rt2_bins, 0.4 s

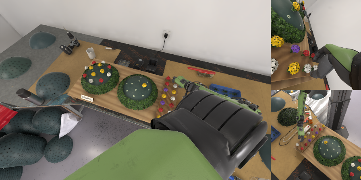R 335 -586 192, 26 -35 -90, 97 11 24, 42, tips 15 19 124, 24 75 126, 7 75 125, -10 40 66. Head -33 60. Camera 106 -37 940, 42 -27 -87, -54 -84 0

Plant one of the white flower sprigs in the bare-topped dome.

0 128 127 125 128 129 125 144 128 128 128 128 128 128 128 128 128 128 128 128 128 128
